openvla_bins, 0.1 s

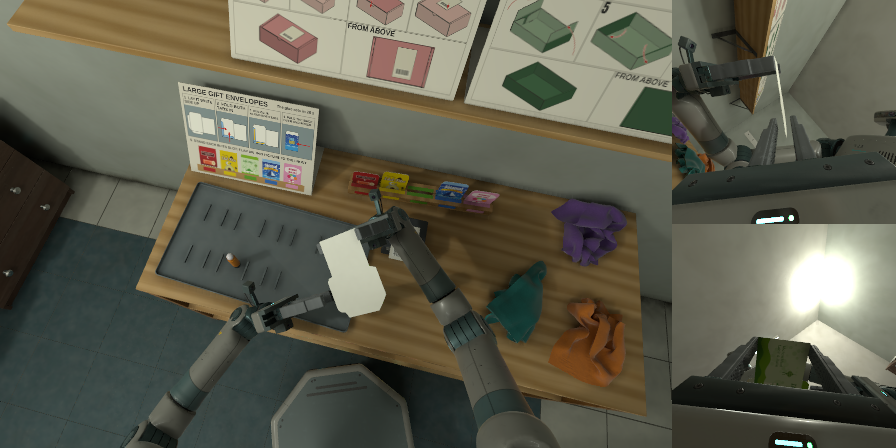R 11 36 793, -56 15 -82, -76 32 57, 94. L -28 167 825, 79 -33 -52, -50 14 -85, 24. Base. Camera 1131, 1 -36 -93

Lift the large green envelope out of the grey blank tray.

128 128 128 128 128 128 181 130 127 127 128 128 128 48 128 128 128
